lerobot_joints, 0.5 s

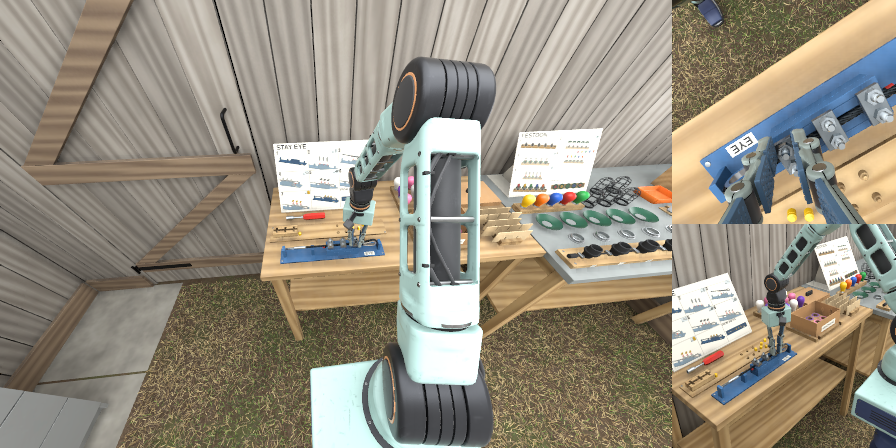R joints 8 38 10 107 -10 35 26, 511 -7 80, 1 0 -100, 32 95 0, 18. Torso joints 438. Base. Camera 0 126 724, 68 -8 -73, -12 -99 0
{"j1.pos": 8.5, "j2.pos": 38.2, "j3.pos": 9.5, "j4.pos": 106.8, "j5.pos": -10.1, "j6.pos": 35.2, "j7.pos": 25.7, "grip.pos": 13, "t1.pos": 437.7, "forward.pos": 0.0, "left.pos": 0.0, "turn_left.pos": 0.0}

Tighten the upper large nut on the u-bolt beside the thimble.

{"j1.pos": 17.1, "j2.pos": 39.5, "j3.pos": 19.9, "j4.pos": 106.9, "j5.pos": -21.1, "j6.pos": 36.7, "j7.pos": -10.2, "grip.pos": 0, "t1.pos": 437.8, "forward.pos": 0.0, "left.pos": 0.0, "turn_left.pos": 0.0}
